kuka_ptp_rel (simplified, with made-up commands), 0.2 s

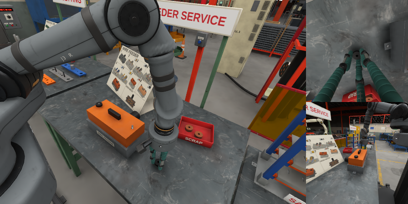R joints -47 83 58 106 -4 17 -74, 457 -98 837, 0 0 -100, -55 84 0, 27. Torso joints 849. Base. Camera 178 -286 1385, 60 53 -60, 70 -71 7

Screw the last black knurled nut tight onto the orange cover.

PTP_REL {A1 -0.26, A2 -0.64, A3 -4.55, A4 3.03, A5 -0.28, A6 1.69, A7 -8.89}
GRIP(17.6)
